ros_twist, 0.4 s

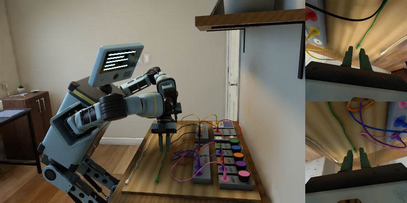R 502 -255 121, 3 -41 -91, 99 -12 8, 19. L 507 153 119, 3 40 -91, -99 -13 -10, 19. Base. Camera 663 -1324 631, -18 95 -25, 98 17 -6

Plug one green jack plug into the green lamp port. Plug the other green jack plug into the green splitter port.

right_twist: {linear: {x: -0.051, y: -0.102, z: -0.081}, angular: {x: -0.69, y: 0.18, z: 0.20}}
right_gripper: {position: 0.019}
left_twist: {linear: {x: -0.041, y: 0.048, z: -0.083}, angular: {x: 0.69, y: 0.19, z: -0.17}}
left_gripper: {position: 0.019}
cmd_vel: {linear: {x: 0.000, y: 0.000}, angular: {z: 0.000}}
